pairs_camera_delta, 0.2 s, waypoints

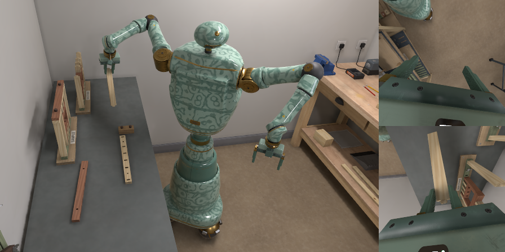R -480 -327 1871, -22 65 73, -90 16 -41, 31. L 368 179 1499, -7 80 60, 93 27 -25, 110. Base. Camera 2021, 7 -80 -60

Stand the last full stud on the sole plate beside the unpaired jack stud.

R: position x=-3 y=-34 z=+27 rotation rx=+7.4 ry=+1.5 rz=+4.1 grip=-10 | L: position x=+0 y=+1 z=+0 | base forward=+0 left=+0 turn_left=+0.0
